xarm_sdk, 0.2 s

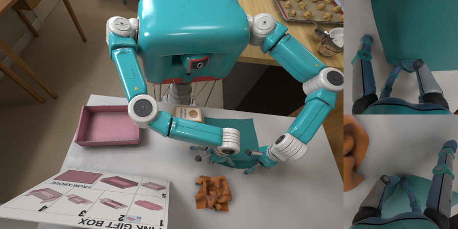R 476 52 772, 0 0 -100, -86 50 0, 2, tips 0 -6 123, 94 0 110, 0 10 123, -95 0 110. L 517 250 770, 0 1 -100, -85 -53 -1, 0, tips 0 7 121, 76 0 122, 0 -7 121, -76 0 122. Base. Camera 619 -178 1488, -46 10 -88, 13 99 5
right.set_servo_cartesian([476.2, 51.5, 772.2, -179.9, 0.1, -120.1])
right.set_gripper_position(15)
right.move_thumb(0.0, -5.8, 123.1)
right.move_index(94.1, 0.0, 110.5)
right.move_middle(0.0, 9.9, 122.7)
right.move_ring(-95.1, 0.0, 109.6)
left.set_servo_cartesian([517.2, 250.4, 770.4, -179.6, 0.3, -58.2])
left.set_gripper_position(0)
left.move_thumb(0.0, 6.7, 120.8)
left.move_index(75.9, 0.0, 121.8)
left.move_middle(0.0, -6.6, 120.7)
left.move_ring(-75.7, 0.0, 121.6)
base.move(0.0, 0.0, 0.0)

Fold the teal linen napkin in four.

right.set_servo_cartesian([476.1, 50.9, 768.4, -179.9, -0.1, -120.1])
right.set_gripper_position(0)
right.move_thumb(0.0, -0.8, 123.1)
right.move_index(97.2, 0.0, 107.3)
right.move_middle(0.0, 5.9, 122.7)
right.move_ring(-96.6, 0.0, 108.6)
left.set_servo_cartesian([517.3, 251.1, 767.4, -179.6, 0.5, -58.2])
left.move_thumb(0.0, 2.3, 118.5)
left.move_index(75.5, 0.0, 122.0)
left.move_middle(0.0, 0.9, 116.4)
left.move_ring(-75.4, 0.0, 121.4)
